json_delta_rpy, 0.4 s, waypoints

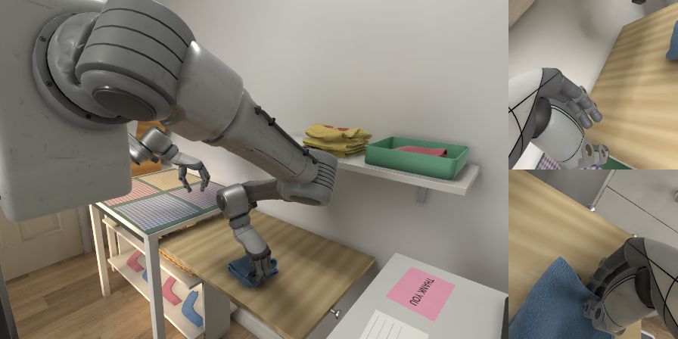R 493 -54 754, 8 9 -99, -8 -99 -10, 2, tips 19 49 128, 24 65 133, 6 68 133, -11 71 132. L 532 305 911, 18 0 -98, -76 64 -13, 31, tips 15 -27 135, 25 -74 135, 7 -74 135, -11 -75 132. Base. Camera -69 -563 1299, 70 66 -29, 69 -72 2

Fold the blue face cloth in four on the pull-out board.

{"right": {"position": {"x": -0.8, "y": -3.4, "z": -0.7}, "rotation": {"roll": 1.2, "pitch": -0.1, "yaw": 0.0}, "grip": 0.00, "thumb": {"thumb_x": -2.1, "thumb_y": -0.4, "thumb_z": 1.4}, "index": {"index_x": 0.0, "index_y": -5.0, "index_z": -0.1}, "middle": {"middle_x": 0.0, "middle_y": -4.3, "middle_z": 0.1}, "ring": {"ring_x": 0.0, "ring_y": -7.7, "ring_z": 0.1}}, "left": {"position": {"x": 0.1, "y": 0.2, "z": -0.1}, "thumb": {"thumb_x": -0.3, "thumb_y": -0.5, "thumb_z": 0.0}, "index": {"index_x": 0.0, "index_y": 0.4, "index_z": 0.0}, "middle": {"middle_x": 0.0, "middle_y": 0.4, "middle_z": 0.0}}}
